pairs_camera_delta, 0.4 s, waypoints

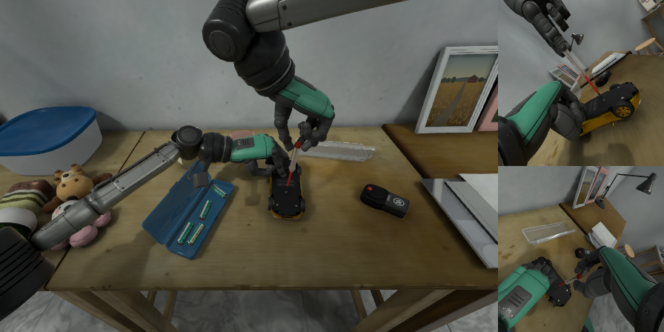R 86 -42 399, 2 74 67, 97 -19 17, 12, tips 15 34 124, 24 60 125, 7 61 125, -10 41 66, -22 39 59. L 75 18 524, 61 55 58, -79 49 36, 0, tips 21 -44 80, 17 -50 125, 6 -44 75, -10 -40 66, -22 -38 60. Base. Head 5 25. Camera 416, -2 -74 -67

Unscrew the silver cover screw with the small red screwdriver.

R: position x=+0 y=+0 z=+1 rotation rx=+0.0 ry=-0.1 rz=-0.1 grip=-9 thumb thumb_x=+0 thumb_y=+2 thumb_z=+0 index index_x=+0 index_y=-8 index_z=+0 middle middle_x=+0 middle_y=-5 middle_z=+0 ring ring_x=+0 ring_y=+0 ring_z=+0 little little_x=+0 little_y=+0 little_z=+0 | L: position x=+1 y=+2 z=+1 rotation rx=-0.1 ry=+0.0 rz=+0.1 thumb thumb_x=+0 thumb_y=+0 thumb_z=+0 index index_x=-1 index_y=-3 index_z=+0 middle middle_x=+0 middle_y=+0 middle_z=+0 ring ring_x=+0 ring_y=+0 ring_z=+1 little little_x=+0 little_y=+0 little_z=+0 | base forward=+0 left=+0 turn_left=+0.0 | head pan=-0.2 tilt=+0.0
